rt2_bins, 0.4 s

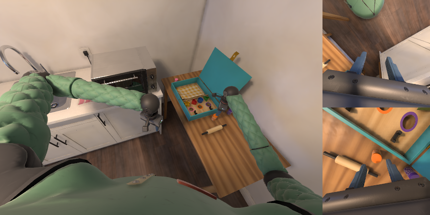R 736 -324 113, 0 0 -100, 96 -28 0, 50. L 442 121 263, 0 0 -100, 30 96 0, 50. Base. Camera 136 14 871, 59 11 -80, 18 -98 0

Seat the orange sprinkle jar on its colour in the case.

0 128 128 116 128 128 128 139 128 128 128 128 128 128 139 128 128 128
